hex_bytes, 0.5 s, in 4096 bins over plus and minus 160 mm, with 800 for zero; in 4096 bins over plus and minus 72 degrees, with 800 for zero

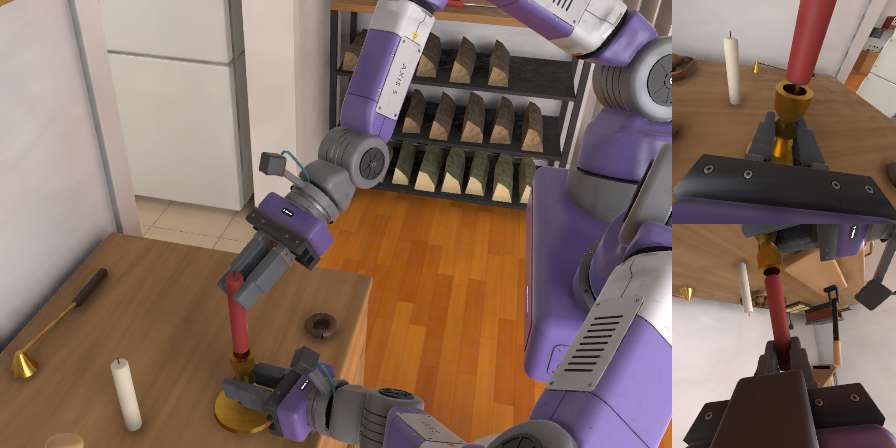R -109 518 601, -62 47 -63, 71 0 -70, 19. L -116 676 601, -86 21 47, 48 0 88, 26. Camera 726, 1 57 82, 100 -2 0

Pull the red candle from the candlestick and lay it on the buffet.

7978017C8800800800FF7800800800800800800FFF
